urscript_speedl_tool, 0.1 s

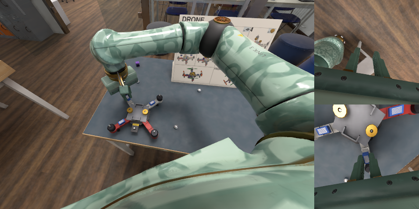R -129 361 274, 0 100 0, -80 0 -61, 13. L -606 317 77, 0 100 0, -37 0 93, 31. Base. Head -20 57. Camera 438, 0 84 54, 100 0 0

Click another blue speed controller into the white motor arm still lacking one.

speedl(in_tool([0.000, -0.005, 0.026, 0.00, 0.00, 0.00]), a=5) # right
rq_move(255) # right
speedl(in_tool([0.000, 0.000, 0.000, 0.00, 0.00, 0.00]), a=5) # left
rq_move(183) # left
set_base([0.000, 0.000, 0.00])
set_head([0.00, 0.00])
